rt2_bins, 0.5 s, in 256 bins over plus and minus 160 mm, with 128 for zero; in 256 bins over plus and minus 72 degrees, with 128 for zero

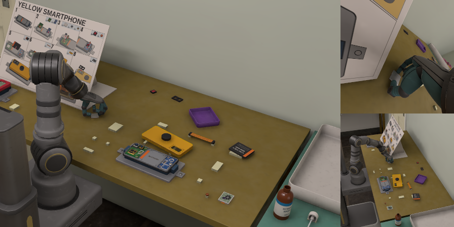R 398 99 1, 0 0 -100, 69 -73 0, 13, tips 14 21 91, 15 56 92, 6 37 54. Base. Camera -825 -854 991, 75 40 -53, 50 -87 6

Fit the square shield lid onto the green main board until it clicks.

0 133 120 148 128 128 136 255 128 128 128 128 128 128 128 128 128 128 128 128
